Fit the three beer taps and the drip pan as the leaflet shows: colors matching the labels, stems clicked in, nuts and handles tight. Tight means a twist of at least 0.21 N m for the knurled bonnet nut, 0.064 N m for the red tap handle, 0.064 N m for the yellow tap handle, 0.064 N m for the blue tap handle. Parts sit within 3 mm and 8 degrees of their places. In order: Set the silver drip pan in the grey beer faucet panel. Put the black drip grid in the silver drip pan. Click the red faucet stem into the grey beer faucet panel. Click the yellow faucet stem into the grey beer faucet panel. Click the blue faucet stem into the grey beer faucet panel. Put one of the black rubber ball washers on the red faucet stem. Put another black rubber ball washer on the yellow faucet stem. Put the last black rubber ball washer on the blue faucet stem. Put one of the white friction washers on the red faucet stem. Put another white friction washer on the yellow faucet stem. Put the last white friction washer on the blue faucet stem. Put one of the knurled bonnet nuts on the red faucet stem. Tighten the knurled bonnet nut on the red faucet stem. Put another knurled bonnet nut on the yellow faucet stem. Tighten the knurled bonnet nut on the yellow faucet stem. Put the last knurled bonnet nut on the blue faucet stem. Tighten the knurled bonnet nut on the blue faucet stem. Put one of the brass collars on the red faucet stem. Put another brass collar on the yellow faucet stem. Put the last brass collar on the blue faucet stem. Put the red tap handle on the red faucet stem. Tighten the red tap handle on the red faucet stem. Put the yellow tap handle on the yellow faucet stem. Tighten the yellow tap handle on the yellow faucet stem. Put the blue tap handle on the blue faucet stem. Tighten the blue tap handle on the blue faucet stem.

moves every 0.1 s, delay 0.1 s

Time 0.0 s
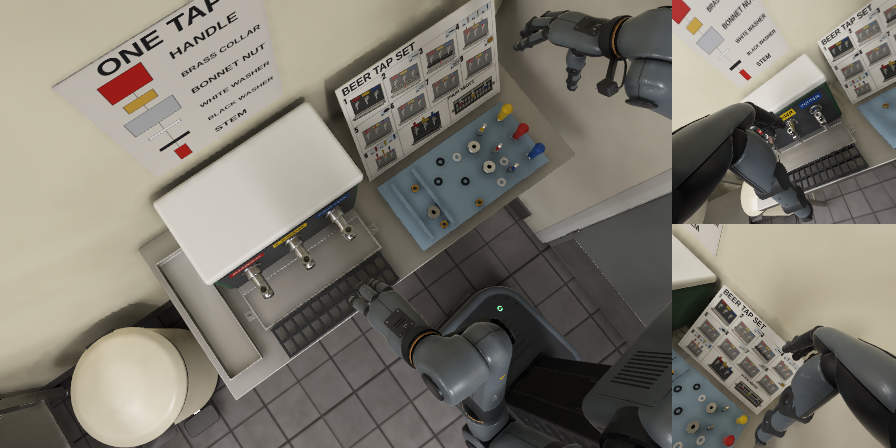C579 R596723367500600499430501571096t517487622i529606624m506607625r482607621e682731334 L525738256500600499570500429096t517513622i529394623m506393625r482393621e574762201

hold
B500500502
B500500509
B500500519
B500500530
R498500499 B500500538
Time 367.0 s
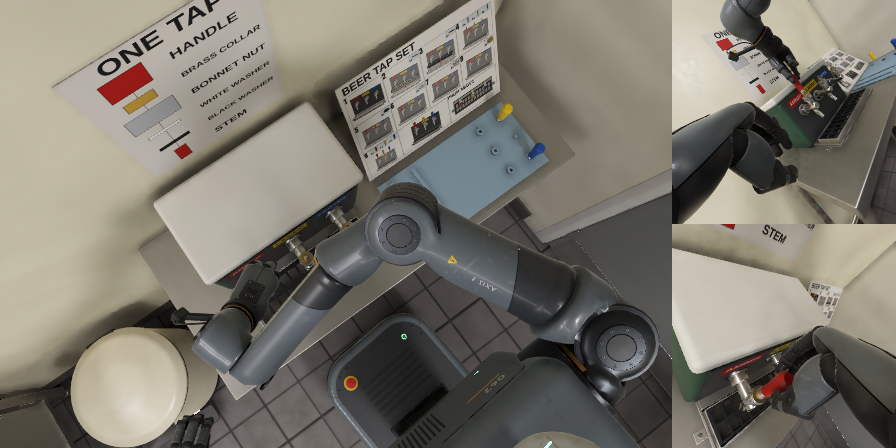C579 R464764270501600500541500591024t515525623i525565624m506565624r487541558e523673283 L435783198505585553494553415022t517473623i525434624m506434625r486434621e498724114

R507481505500499500500t501496500i501506500m500505500r500500506e506482508
R515484512500497500500r500500504
R526493521500495500500
R537503529500492500500r500500501
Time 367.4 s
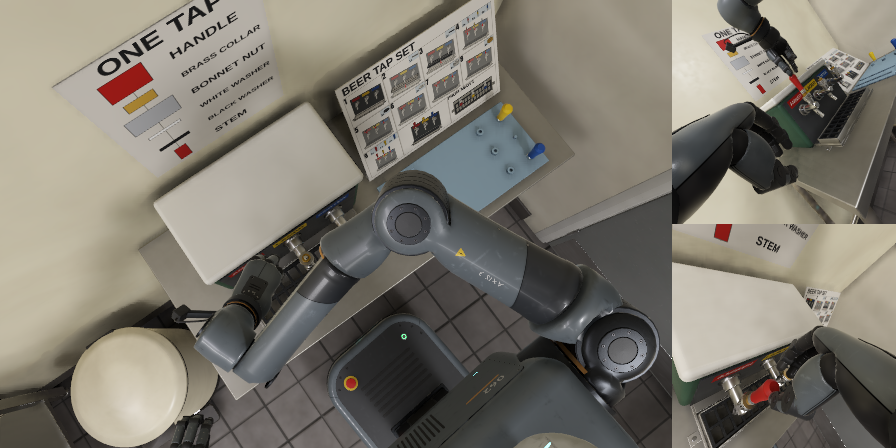C579 R467757272500600500539500592032t517523623i526571624m506571624r487540565e526666287 L435783198505585553494553416022t517473623i525434624m506434625r486434621e498724114

R543509533500491500500r500500501e531484533
R544510534500491500500e533484530
R544510533500491500500e534487527
R544511532500491499500e536491526 L500500499
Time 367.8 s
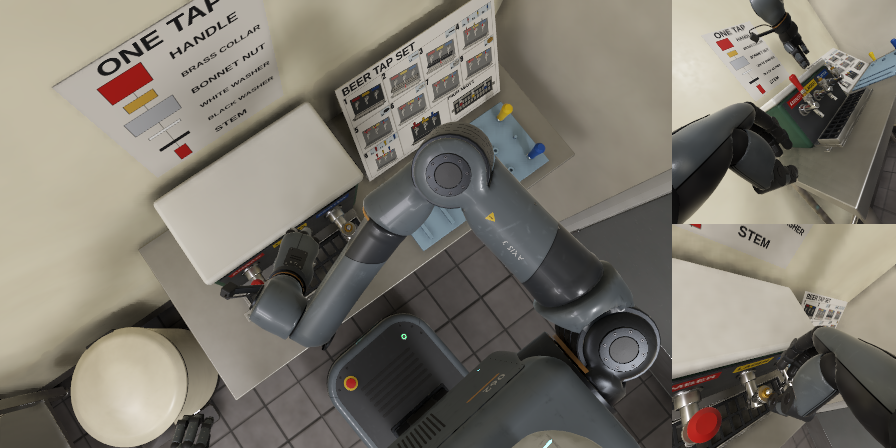C579 R484759285500600500527500596034t517522623i526572624m506572624r487540566e539659301 L436783199505585553494553416022t517473623i525434624m506434625r486434621e498724114

R544510533500491499500e540495526
R544510534500491500500e549507529
R544511533500491500500e558518530
R544511534500491500500e568524527
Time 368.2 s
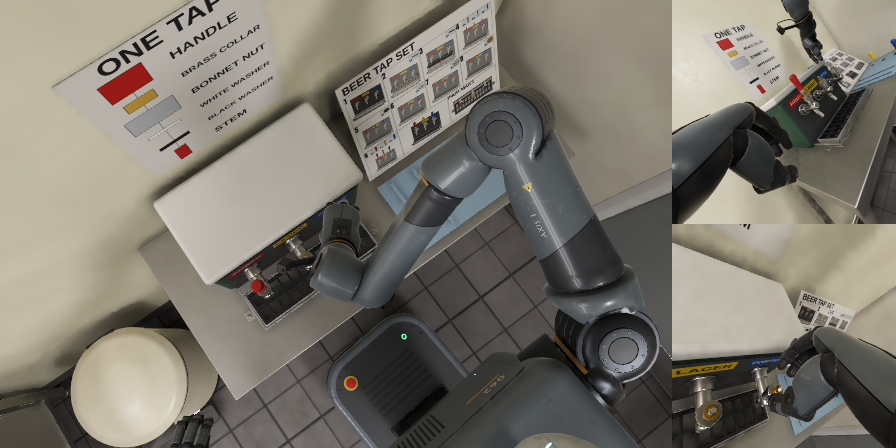C579 R503764299500600500513500599034t517521623i526572624m506572624r487540567e558658313 L435783198505585553494553416022t517473623i525434624m506434625r486434621e498724114

R543511534500491500500e572525519
R544511533500491500500e573522509
R544511533501491500500e573516501
R543511534501491500500e566508493
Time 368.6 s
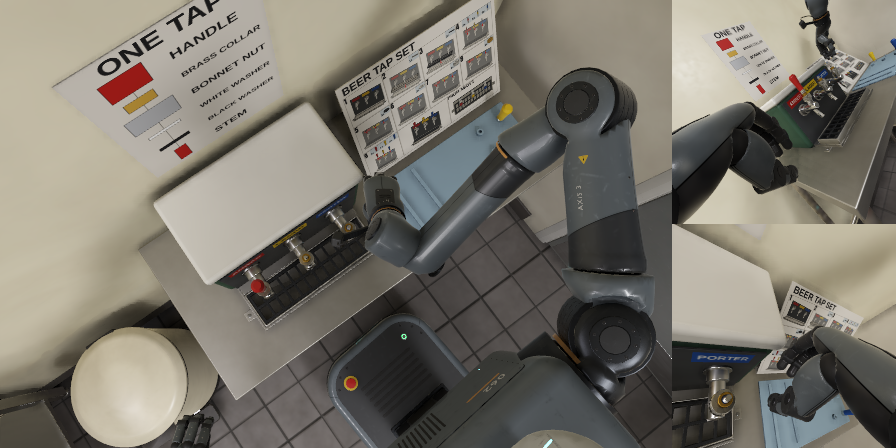C579 R523769313500600499499501600034t517521623i526572624m506572624r487540567e589668321 L436783199505585553494553415022t517473623i525434624m506434625r486434621e498724114

R542511535500491500500e561502487
R542511535500491500500e555501482
R542511535501492501500e549497480
R542511535500492501500e541495479
